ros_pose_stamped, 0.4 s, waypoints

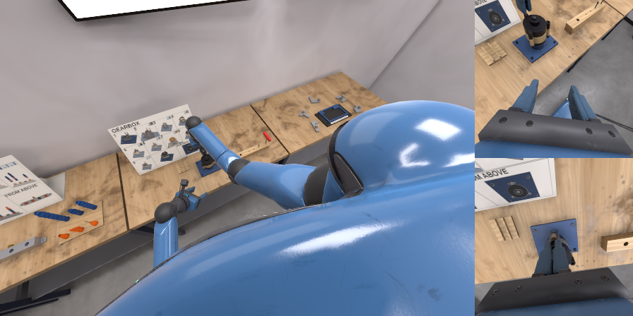R 617 -90 121, 0 0 -100, 0 -100 0, 7. L 394 20 136, 39 -52 -76, -80 -60 0, 60. Base. Camera 90 -31 881, 45 -24 -86, -47 -88 0
right_pose: {position: {x: 0.6171, y: -0.0896, z: 0.1206}, orientation: {x: 1.000, y: 0.000, z: 0.000, w: 0.002}}
right_gripper: {position: 0.0073}
left_pose: {position: {x: 0.3940, y: 0.0196, z: 0.1356}, orientation: {x: 0.841, y: -0.418, z: 0.307, w: 0.154}}
left_gripper: {position: 0.0597}
base: {forward: 0.0000, left: 0.0000, turn_left: 0.000}

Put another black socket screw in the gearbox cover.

right_pose: {position: {x: 0.6171, y: -0.0901, z: 0.1097}, orientation: {x: 1.000, y: 0.000, z: 0.001, w: -0.001}}
right_gripper: {position: 0.0004}
left_pose: {position: {x: 0.3939, y: 0.0196, z: 0.1356}, orientation: {x: 0.841, y: -0.418, z: 0.307, w: 0.154}}
base: {forward: 0.0001, left: 0.0000, turn_left: 0.000}
